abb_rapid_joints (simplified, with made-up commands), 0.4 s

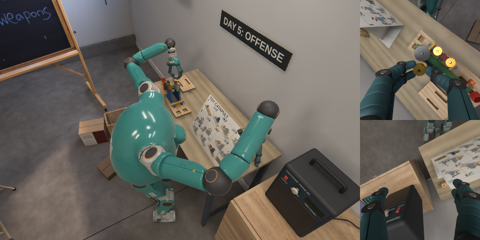R joints 127 71 -77 86 118 -111 -42, 453 -239 429, 0 0 -100, 0 100 0, 126, tips 0 -75 146, 12 74 147, -12 74 147. L joints -48 71 77 109 -63 103 145, 189 525 249, 14 -37 -92, -82 48 -31, 17, tips 0 18 145, 12 -16 146, -12 -16 146. Torso joints 463. Base. Camera 105 -731 1204, 6 66 -75, 100 -9 -1
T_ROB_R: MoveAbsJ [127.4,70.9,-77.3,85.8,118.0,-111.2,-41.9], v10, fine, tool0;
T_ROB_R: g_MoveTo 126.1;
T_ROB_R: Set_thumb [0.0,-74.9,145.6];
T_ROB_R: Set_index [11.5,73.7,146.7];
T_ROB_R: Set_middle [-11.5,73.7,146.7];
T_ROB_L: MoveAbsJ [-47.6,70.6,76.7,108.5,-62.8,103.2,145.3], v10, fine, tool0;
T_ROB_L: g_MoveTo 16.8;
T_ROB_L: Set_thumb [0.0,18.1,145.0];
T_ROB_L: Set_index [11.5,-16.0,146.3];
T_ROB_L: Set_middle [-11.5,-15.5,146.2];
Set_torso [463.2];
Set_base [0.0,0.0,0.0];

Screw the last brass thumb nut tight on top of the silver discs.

T_ROB_R: Set_index [11.5,73.6,146.8];
T_ROB_R: Set_middle [-11.5,73.6,146.8];
T_ROB_L: MoveAbsJ [-48.9,66.7,77.1,112.5,-61.3,102.5,151.1], v80, fine, tool0;
T_ROB_L: g_MoveTo 2.1;
T_ROB_L: Set_thumb [0.0,8.0,141.6];
T_ROB_L: Set_index [11.5,-8.6,143.7];
T_ROB_L: Set_middle [-11.5,-7.6,143.4];
